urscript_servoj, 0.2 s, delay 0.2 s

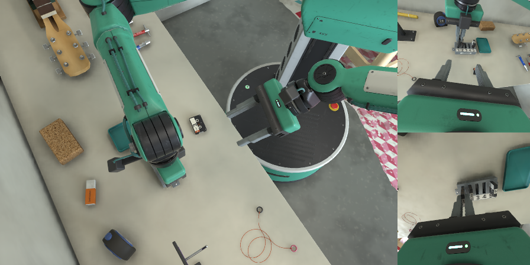R joints 71 62 -68 103 83 -97 -96, 569 -378 73, -1 1 -100, -71 -71 0, 7. L joints 112 0 -112 114 -145 39 -83, 458 -241 153, 40 -71 -58, -85 -53 5, 60. Torso joints 542. Camera 760 -269 796, -39 -8 -92, -24 97 2
servoj([1.2367, 1.0735, -1.1809, 1.7896, 1.4442, -1.6949, -1.6787]) # right
rq_move(239) # right
servoj([1.9610, -0.0066, -1.9609, 1.9849, -2.5320, 0.6837, -1.4424]) # left
rq_move(116) # left
set_torso([0.542])

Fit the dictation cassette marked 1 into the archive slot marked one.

servoj([1.2166, 1.0735, -1.1863, 1.7879, 1.4306, -1.6728, -1.6812]) # right
rq_move(254) # right
